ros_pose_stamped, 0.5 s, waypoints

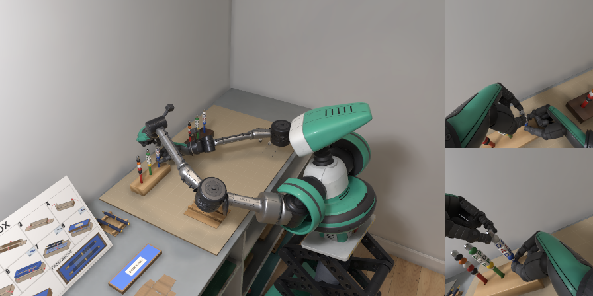R 723 264 77, 17 91 -36, 98 -18 1, 0, tips 16 36 124, 17 55 126, 7 45 63, -10 43 56, -22 42 51. L 723 273 171, 4 -40 -91, -99 -11 1, 2, tips 14 -34 124, 16 -58 126, 6 -44 64, -10 -41 57, -22 -41 52. Base. Camera -314 1120 1092, 51 -63 -58, -78 -63 1
right_pose: {position: {x: 0.7226, y: 0.2640, z: 0.0768}, orientation: {x: -0.633, y: -0.531, z: -0.436, w: 0.357}}
right_gripper: {position: 0.0000}
right_thumb: {thumb_x: 0.0165, thumb_y: 0.0362, thumb_z: 0.1241}
right_index: {index_x: 0.0172, index_y: 0.0554, index_z: 0.1257}
right_middle: {middle_x: 0.0068, middle_y: 0.0448, middle_z: 0.0629}
right_ring: {ring_x: -0.0098, ring_y: 0.0429, ring_z: 0.0562}
right_little: {little_x: -0.0218, little_y: 0.0418, little_z: 0.0508}
left_pose: {position: {x: 0.7226, y: 0.2731, z: 0.1713}, orientation: {x: 0.730, y: -0.651, z: 0.151, w: 0.142}}
left_gripper: {position: 0.0022}
left_thumb: {thumb_x: 0.0144, thumb_y: -0.0341, thumb_z: 0.1243}
left_index: {index_x: 0.0160, index_y: -0.0584, index_z: 0.1258}
left_middle: {middle_x: 0.0063, middle_y: -0.0442, middle_z: 0.0640}
left_ring: {ring_x: -0.0096, ring_y: -0.0411, ring_z: 0.0573}
left_little: {little_x: -0.0215, little_y: -0.0406, little_z: 0.0516}
base: {forward: 0.0000, left: 0.0000, turn_left: 0.000}

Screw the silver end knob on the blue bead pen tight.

right_pose: {position: {x: 0.7222, y: 0.2643, z: 0.0772}, orientation: {x: -0.633, y: -0.531, z: -0.436, w: 0.357}}
right_thumb: {thumb_x: 0.0182, thumb_y: 0.0532, thumb_z: 0.1181}
right_index: {index_x: 0.0191, index_y: 0.0401, index_z: 0.1195}
right_middle: {middle_x: 0.0067, middle_y: 0.0450, middle_z: 0.0633}
right_ring: {ring_x: -0.0099, ring_y: 0.0431, ring_z: 0.0561}
right_little: {little_x: -0.0215, little_y: 0.0418, little_z: 0.0507}
left_pose: {position: {x: 0.7199, y: 0.2720, z: 0.1701}, orientation: {x: 0.957, y: -0.209, z: 0.197, w: 0.046}}
left_gripper: {position: 0.0086}
left_thumb: {thumb_x: 0.0154, thumb_y: -0.0307, thumb_z: 0.1243}
left_index: {index_x: 0.0151, index_y: -0.0631, index_z: 0.1257}
left_middle: {middle_x: 0.0063, middle_y: -0.0443, middle_z: 0.0644}
left_ring: {ring_x: -0.0098, ring_y: -0.0410, ring_z: 0.0576}
left_little: {little_x: -0.0215, little_y: -0.0397, little_z: 0.0515}
base: {forward: 0.0001, left: 0.0000, turn_left: 0.000}
